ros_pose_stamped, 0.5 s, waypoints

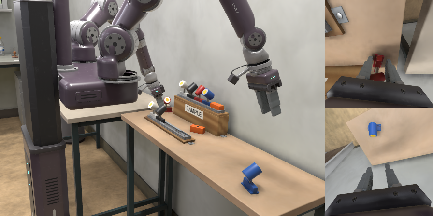R 445 -448 240, 28 -19 -94, 18 97 -15, 37. L 522 342 26, 35 -12 -93, 32 95 0, 37. Base. Camera -289 -1058 507, 48 83 -29, 87 -50 3
right_pose: {position: {x: 0.4453, y: -0.4477, z: 0.2405}, orientation: {x: 0.077, y: 0.982, z: -0.086, w: 0.151}}
right_gripper: {position: 0.0368}
left_pose: {position: {x: 0.5223, y: 0.3418, z: 0.0264}, orientation: {x: 0.160, y: 0.969, z: -0.032, w: 0.186}}
left_gripper: {position: 0.0368}
base: {forward: 0.0000, left: 0.0000, turn_left: 0.000}

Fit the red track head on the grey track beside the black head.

right_pose: {position: {x: 0.4454, y: -0.4478, z: 0.2404}, orientation: {x: 0.077, y: 0.982, z: -0.086, w: 0.151}}
left_pose: {position: {x: 0.5222, y: 0.3418, z: 0.0264}, orientation: {x: 0.160, y: 0.969, z: -0.032, w: 0.186}}
left_gripper: {position: 0.0000}
